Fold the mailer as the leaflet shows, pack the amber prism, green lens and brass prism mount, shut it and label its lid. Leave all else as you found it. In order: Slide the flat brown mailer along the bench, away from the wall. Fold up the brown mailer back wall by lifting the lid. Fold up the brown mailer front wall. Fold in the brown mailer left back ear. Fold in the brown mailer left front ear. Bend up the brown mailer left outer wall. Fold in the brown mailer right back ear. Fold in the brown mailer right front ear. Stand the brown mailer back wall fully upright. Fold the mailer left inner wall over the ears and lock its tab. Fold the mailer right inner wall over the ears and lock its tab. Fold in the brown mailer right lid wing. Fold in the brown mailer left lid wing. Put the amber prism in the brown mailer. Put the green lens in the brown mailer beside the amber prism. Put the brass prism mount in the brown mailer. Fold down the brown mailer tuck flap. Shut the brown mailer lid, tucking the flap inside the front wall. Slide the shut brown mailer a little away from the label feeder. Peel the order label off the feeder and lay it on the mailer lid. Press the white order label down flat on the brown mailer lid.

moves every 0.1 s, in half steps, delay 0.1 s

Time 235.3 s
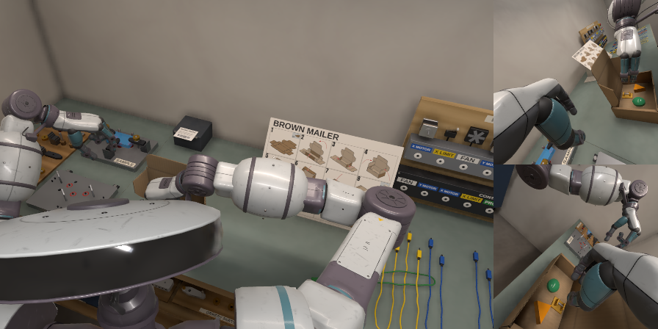C542 R447718438501597525405493531028t522534654i530582655m506583655e583672396 L393699480523597508410524464024t521473653i522411654m508446593e350710376

B488522485
B486525483
B485528481
B483531480
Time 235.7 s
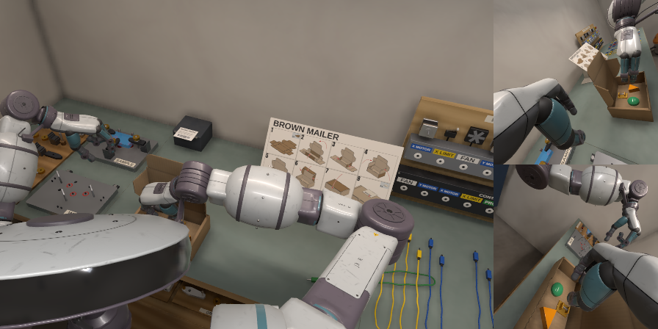C542 R444718433502597525407493535028t522534654i530582655m506583655e578672384 L393699477523597507408524468024t521473653i522411654m508446593e344710375

B482533478
B481535477
B481537475
B480538474
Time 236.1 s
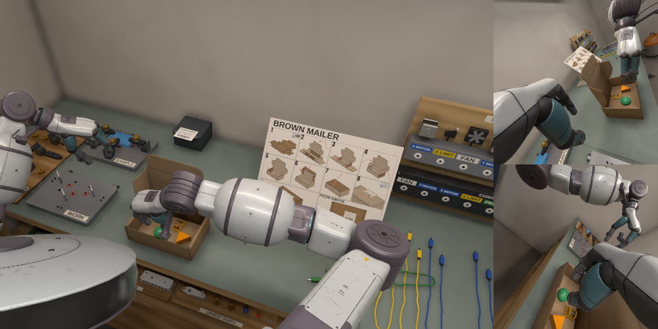C542 R440718426504597525409493542028t522534654i530582655m506583655e570672368 L391699473523597506406524475024t521473653i522411654m508446593e336710375

B479539473
B478540473
B478541473
B478541473
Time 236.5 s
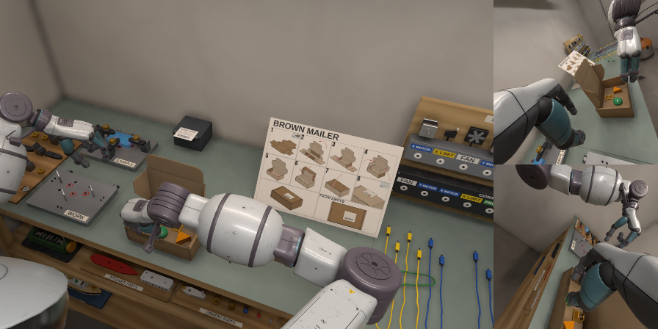C542 R435718417506597524413493549028t522534654i530582655m506583655e560672350 L390699469524597504405524482024t521473653i522411654m508446593e328710375

B479540473
B480539474
B480537475
B480536476
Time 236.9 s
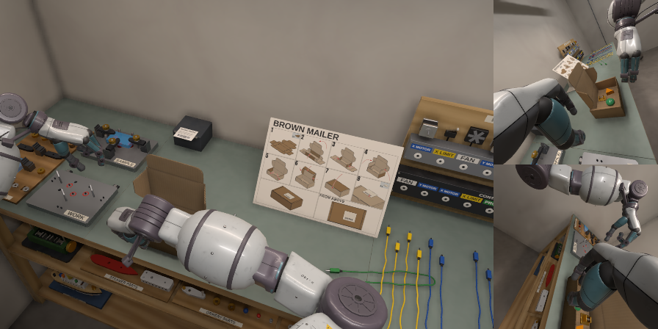C542 R429718410508597524417493555028t522534654i530582655m506583655e548672333 L388699465524597502404524490024t521473653i522411654m508446593e319710376

B481534477
B483532478
R500500500 B484530480
B485527482
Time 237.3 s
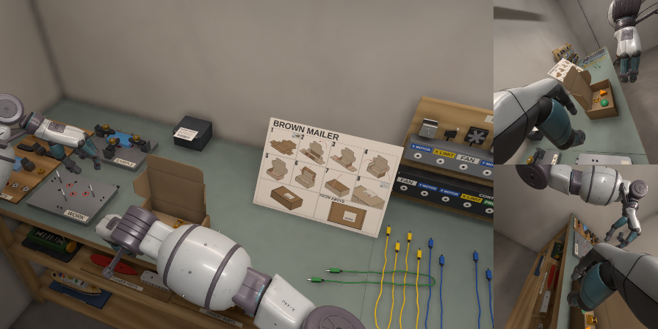C542 R423717404509597523421493561028t522534654i530582655m506583655e538672319 L386699461524597500403524496024t521473653i522411654m508446593e312710378

B487524484
B489521486
B491517488
B493513491
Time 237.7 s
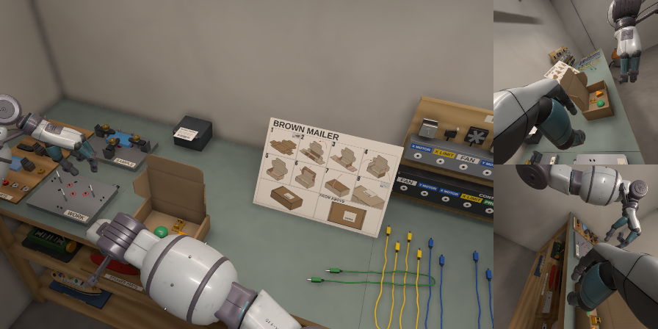C542 R419717400510597523423493564028t522534654i530582655m506583655e530672311 L385699459524597499403524500024t521473653i522411654m508446593e307710379

B495510494
B496506496
hold
hold
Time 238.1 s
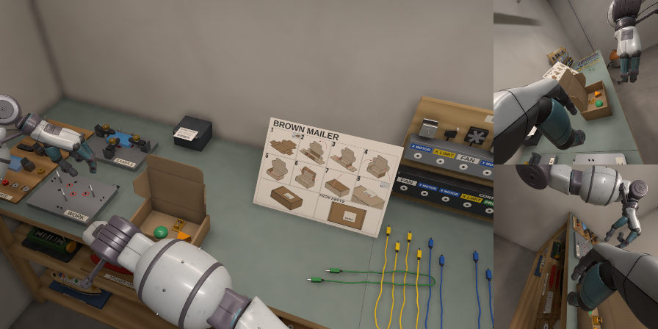C542 R418718399511597523424493565028t522534654i530582655m506583655e528672308 L385699459524597499403524501024t521473653i522411654m508446593e305710379

hold
hold
hold
hold
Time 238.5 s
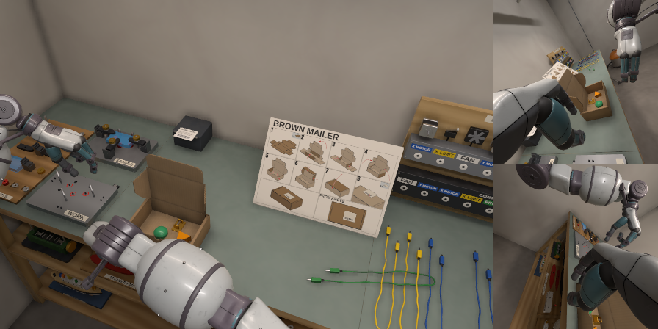C542 R419718399511597523424493565028t522534654i530582655m506583655e528672308 L385699459524597499403524501024t521473653i522411654m508446593e305710379

hold
hold
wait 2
Lt500505501i500493502m500499505
Lt500518502i501481502m499495526
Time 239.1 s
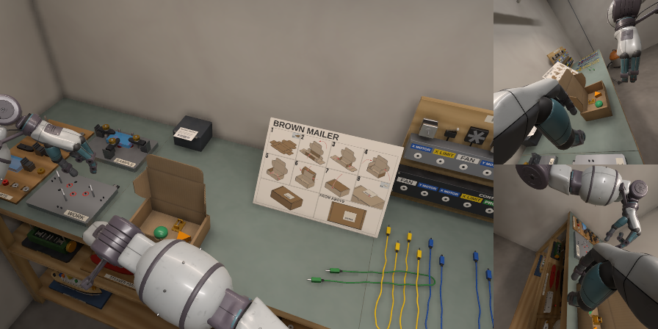C542 R418718399511597523424493565028t522534654i530582655m506583655e528672308 L385699459524597499403524501024t521473653i522411654m508446593e305710379

Lt500531501i503468501m497468552
Lt500533498i506468497m497438554
Lt500524496i507479496m499431532
Lm501462511
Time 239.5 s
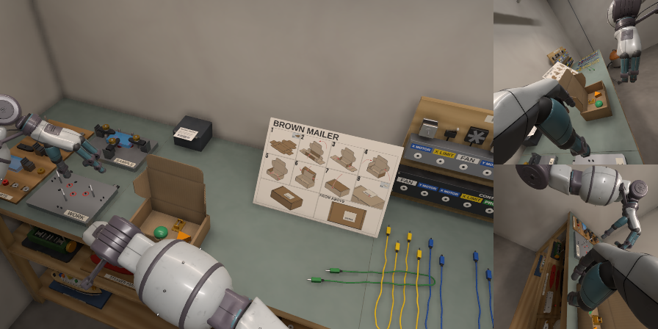C542 R418718399511597523424493565028t522534654i530582655m506583655e528672308 L385699459524597499403524501095t521506654i527377655m505402652e305710379

Lm500480499
Lm500492499
hold
hold
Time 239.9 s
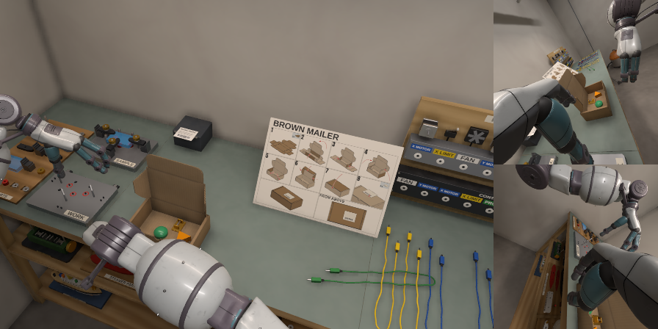C542 R418718399511597523424493565028t522534654i530582655m506583655e528672308 L385699459524597499403524501119t521513652i530376655m506371654e305710379

hold
hold
R503456510500502500500t500499500i500501500m500501500 L520528475500498488500t500493501i500498499m500502500
R505412518498506501500t500495500i500505500m500505500 L539556452500498477500t500489501i500502499m500506500
R504390523498508501500t500492500i500508500m500508500 L548574438500498472500t500487501i500505499m500509500
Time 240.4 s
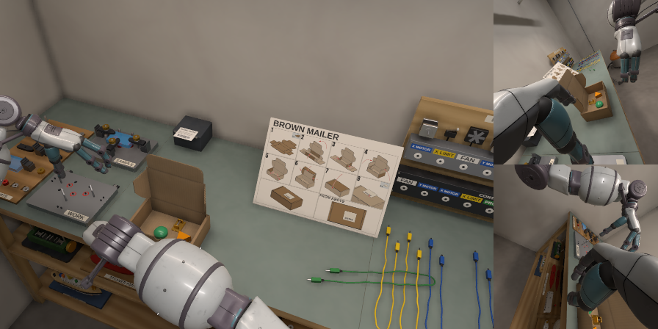C542 R419712401511597523425493566029t521533654i530583655m506583655e528668310 L388703455529596499404529501115t521510653i530377656m506371654e306718373

R503392521498508501500t500489500i500510500m500510500e496440525 L548568438500496472500t500489500i500507499m500511500
R506392522499508503500t500490500i500510500m500509500e493438525 L549570437500496472500t500489500i500508499m500511500
R507394524499508503500e494440522 L550570442501496474500t500489500i500509500m500511500
R510402529498508501500 L548568454500498477500t500489500i500510500m500511500
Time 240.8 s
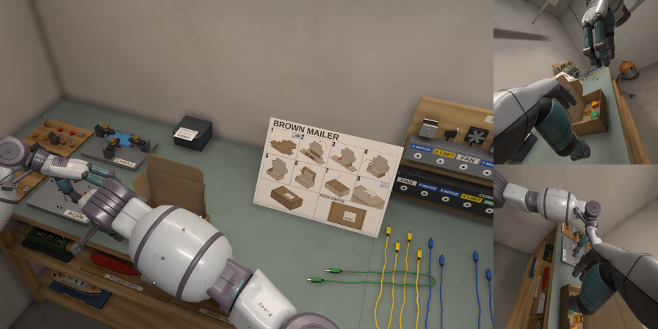C542 R420689405510597521429492570053t521522654i530595655m506594655e527655315 L399717443548588501412548498089t521495653i530386655m506384654e309736356

R510412538498508501500 L544560472501498481500t500489500i500510500m500511500
R514430552498514504500 L540552498500500488500t500489500i500511500m500511500
R517452566496524505500 L533544518t500490500i500511500m500511500
R524472586497530506500e472476535 L521526520t500491500i500511500m500511500
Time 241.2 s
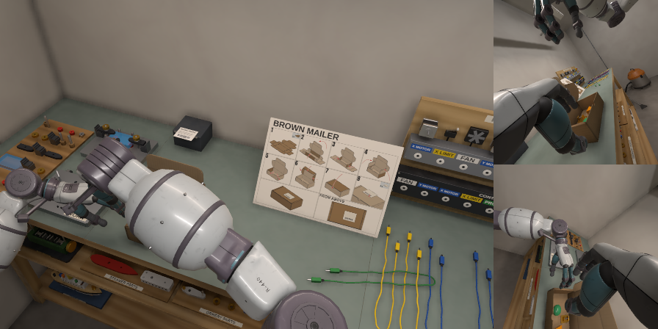C542 R423672414510598518436492576056t521520654i530596655m506596655e523647321 L409728438558582502418558498062t521481653i530399655m506398654e315743349

R526488598495534507500 Lt500492500i500511500m500511500
R528496601495536507500 Lt500499500i500505500m500505500
R529500603495536507500 Lt500499500i500504500m500505500
R530500605497536506500e453490547 Lt500501500m500501500
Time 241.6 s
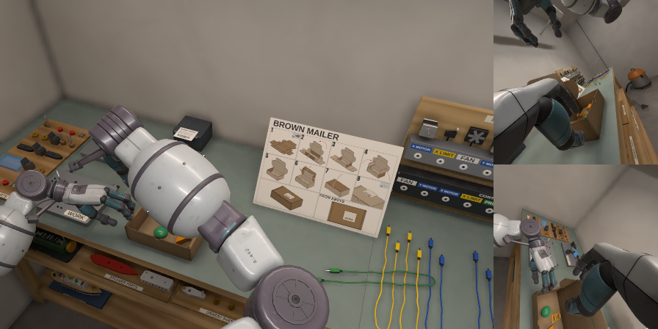C542 R428669434508599511457494590056t521520654i530596655m506596655e515645330 L410731440557582502418557498044t521474653i530410655m506409654e315742349

R529502608497536506500e449486548 Lt500492499i500506499m500503499
R530504605496536505500e444488548 Lt500499500i500501500m500501500
R529506603496534505500e440490548 Lt500497500i500502500m500502500
R528512601499534505500e437492550 Lt500502501i500498501m500500501
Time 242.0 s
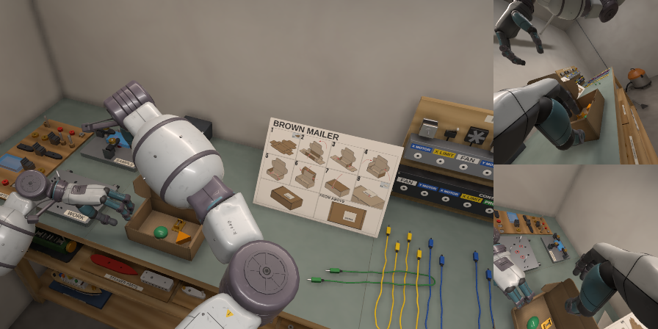C542 R434669456505600504482497598056t521520654i530596655m506596655e503642341 L410730440557582502418557498038t521471653i530414654m506412654e315742349

R530520600499534505500e435496547 Li500498500
R528536597499532505500e430504547 Lt500501500
R526548589498528504500e429512541
R516538556501518502500e455510526
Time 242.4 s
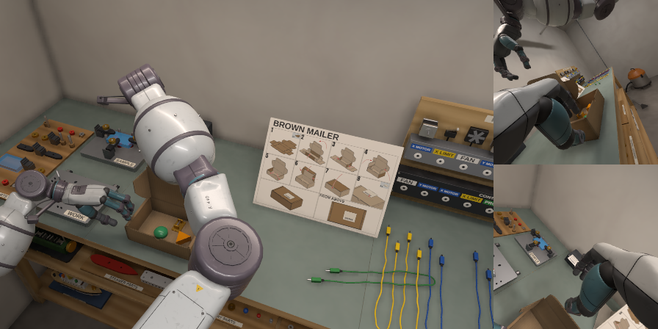C542 R440674476500600499505501600056t521520654i530597655m506596655e487642351 L410730440557582502418557498040t521472653i530412654m506411655e315742349

R506516519502508499500 L500500500
hold
R502500496
hold
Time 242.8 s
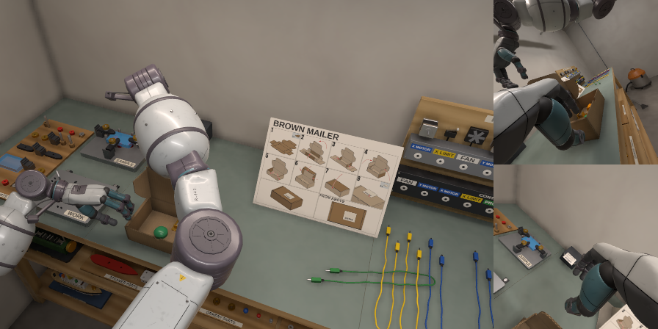C542 R441678481500600499511501599056t521520654i530597655m506596655e485643352 L410730440557582502418557498040t521472653i530412654m506411655e315742349

L500510500
L501516497
L501518495500498500500
L501514497
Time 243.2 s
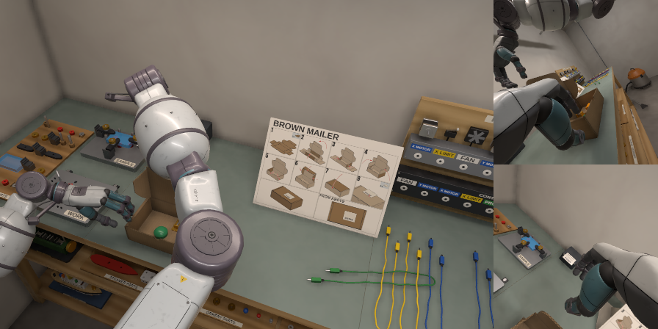C542 R441678481500600499511501599056t521520654i530597655m506596655e485643352 L410733440557582502418557498040t521472653i530412654m506411655e315743348

hold
hold
hold
L500500500
hold
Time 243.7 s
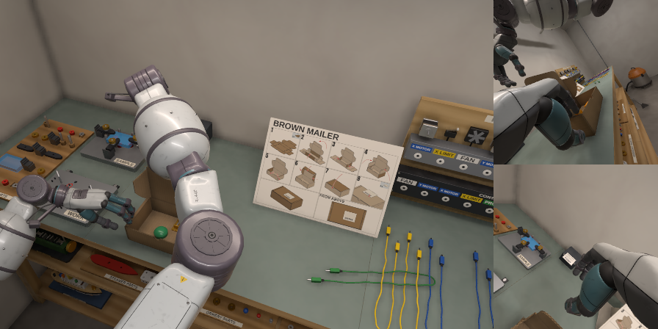C542 R441678481500600500511500599056t521520654i530597655m506596655e485643352 L410734440557582502418557497040t521472653i530412654m506411655e315743347

L500504500
L500510500
L500514500
L500518500
L503522501
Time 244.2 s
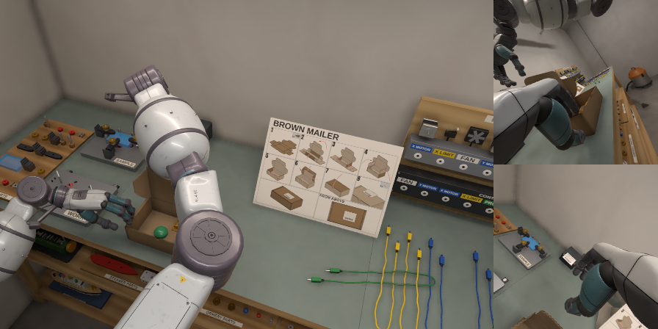C542 R441678481500600500511500599056t521520654i530597655m506596655e485643352 L410735439558581503419558497041t521472653i530412654m506409655e315744346

L503526501m500504499
L503528501i500501500
Lm499506500
Lm499508500
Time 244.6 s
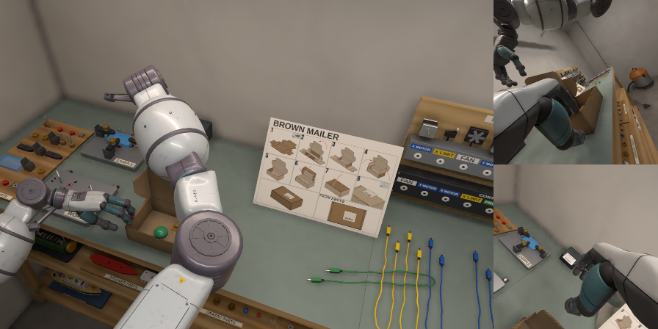C542 R441678480500600500511500599056t521520654i530597655m506596655e485643352 L410736439559580504420560498043t521472653i530410655m506407654e315744345

Li500503500m500509500
Lm500510500
R500512507 L505526501m500511500
R495532512 L505530501m500511500
R492548507501500502500 L505534501i501503500m500512500
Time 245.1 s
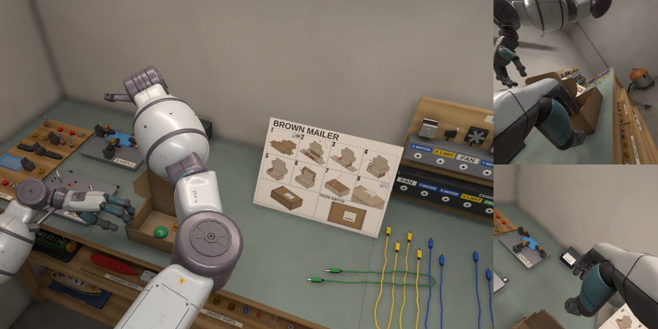C542 R441679481500600500511500599056t521520654i530597655m506596655e485644352 L410735439560580504420560498042t521472653i530411655m506408655e315744345

R491556496 L505538501
R498546492500500500500 L505538501m500514499
R502524499 Li500504499
R496508493 Lm500516498
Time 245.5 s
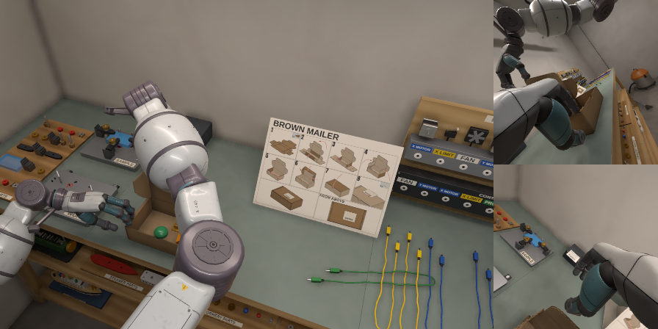C542 R439688479500600500511500599056t521520654i530597655m506596655e487649351 L410735439561579505421561498043t521472653i530410655m506407655e315745345

R488504475 Li500504499m500516498
R484504461e536500479 Li500504499m500517497
R486506455e538498478 Lm500518497
R483510454
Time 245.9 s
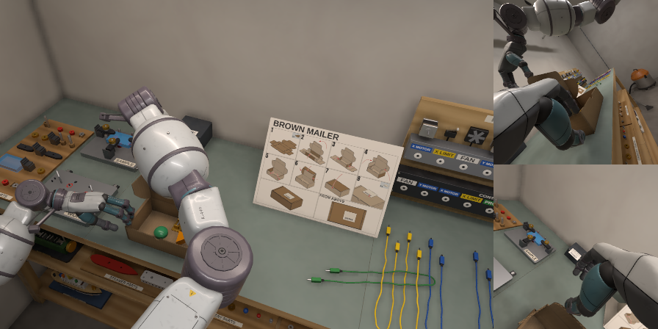C542 R437688472500600501511499599056t521520654i530597655m506596655e493650347 L410735439561579505421561499042t521472653i530411654m505408655e316745345

R482512457 Lm501519497
R484514461 Li500504500
R487514469 Lm501519497
R489514472 Lm501520496
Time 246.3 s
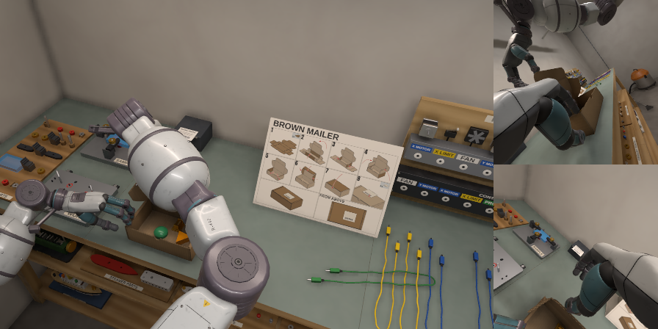C542 R433690462500600501511499599054t521522653i530597655m506596655e499652343 L410735439561579505421561499042t521472653i530412655m506408655e316745345

R489516476t501497500 Lm501520496
R490516478t501496500 Lm501521496
R493518483t501495500e511502491
R495518487t501499500i499499500m500499499e509500492 Lm500521495
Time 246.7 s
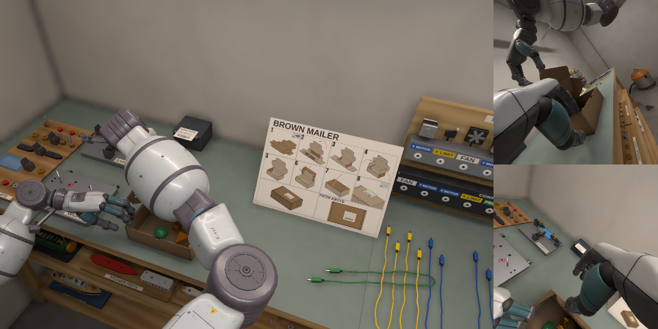C542 R431692456500600501511499599053t521523653i530597655m506596655e501654341 L410735439561579505421561499041t521472653i530413655m506409655e316745345

R494520490t501503500i499497500m500498499 Li500502499m500522495
R495526491t501505500i500495499m500497499
R496530493496500500500t502506500i500493499m500496500
R497534495t502505500i500493499m500495500 Lm501522494
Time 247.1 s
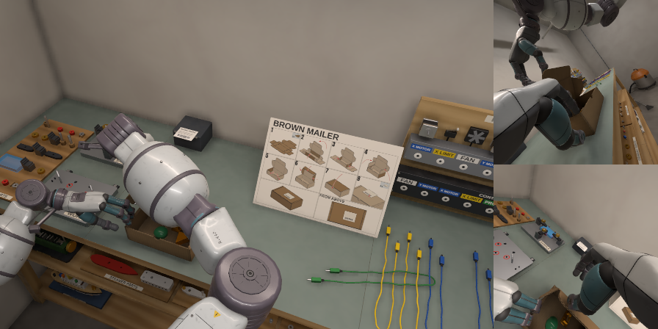C542 R430694453500600500511500599039t520534651i530593654m506594654e502655340 L410735439561579505421561499040t521472653i530413654m505410655e316745345

R496534498496500500500t501487502i500500501m500499500 Li499501500
R498536497500500500500t501481503i500502501 Lm501523494
R498538497508500498500t501475504
R499536494511500499500t501475504 Li500500501
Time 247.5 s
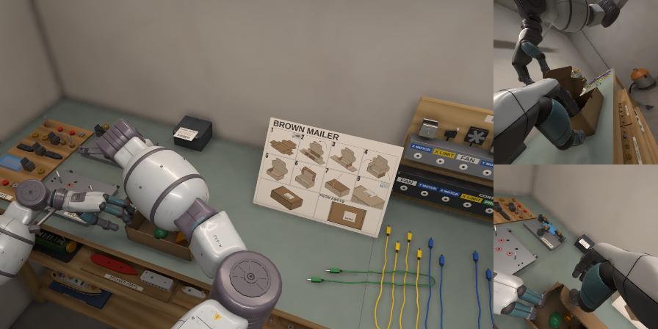C542 R429698451500600500511500599033t521538651i530591655m506592654e503657339 L410735439561579505421561499040t521472653i529413654m505410655e316745345

R499526498t501475503
Rt501483501 Lm501524494
R502510508t500492500
Rt500498500 Lm501524493
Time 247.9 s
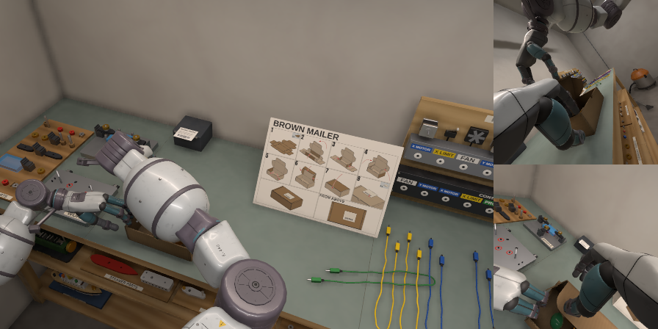C542 R429701450500600504511496599058t522513654i530591655m506592654e505659338 L410735439561579505421561499040t521472653i529413655m505410655e316745345

Rt499507500i500496500m500497501 Li501499499
R504510507504502500500t499513500i500494500m500496501
R505510509t499514499m500496500
R505512509506500499500t500514499m500496500 Lm502525493
